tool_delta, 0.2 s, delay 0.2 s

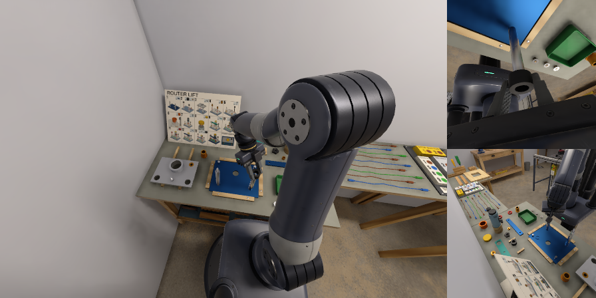R 133 545 297, 31 85 -42, 79 1 61, 37. Base. Head 9 52. Camera 707, 0 79 62, 100 0 0

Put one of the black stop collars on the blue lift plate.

R532501553500500500464 B500500500 E499500
